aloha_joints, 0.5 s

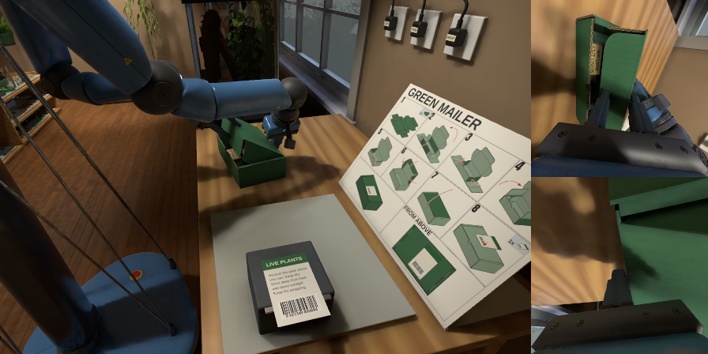R joints -3 26 58 30 -79 -84, 600 -83 812, 8 49 -87, -99 15 -1, 0. L joints -47 -1 102 -28 -68 -48, 471 -60 889, 68 -9 -73, 73 -10 68, 35. Torso joints 724. Base. Camera 180 -774 1239, 40 72 -56, 86 -50 -3
[-0.816, -0.012, 1.785, -0.481, -1.192, -0.845, 0.37, -0.044, 0.452, 1.005, 0.524, -1.370, -1.465, 0.00, 0.724, 0.000, 0.000, 0.000]

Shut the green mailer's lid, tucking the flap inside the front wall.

[-0.906, -0.104, 1.661, -0.844, -0.906, -0.491, 0.36, -0.045, 0.451, 1.006, 0.524, -1.371, -1.463, 0.00, 0.724, 0.000, 0.000, 0.000]
